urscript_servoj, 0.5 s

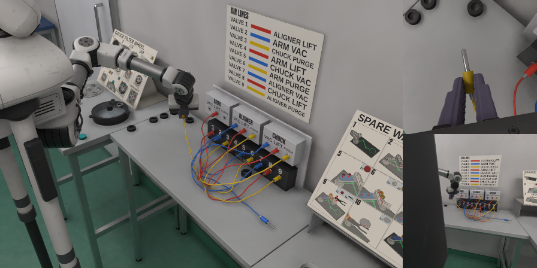R joints -49 107 97 116 104 90 -119, 744 27 147, 31 39 -87, 78 -62 -1, 13. Torso joints 687. Camera -101 -963 917, 57 60 -55, 72 -69 -1
servoj([-0.8634, 1.8686, 1.6997, 2.0283, 1.8182, 1.5781, -2.0718])
rq_move(226)
set_torso([0.687])

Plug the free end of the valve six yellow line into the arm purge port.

servoj([-0.9012, 1.8983, 1.6104, 2.0781, 1.8250, 1.4621, -1.7618])
rq_move(254)
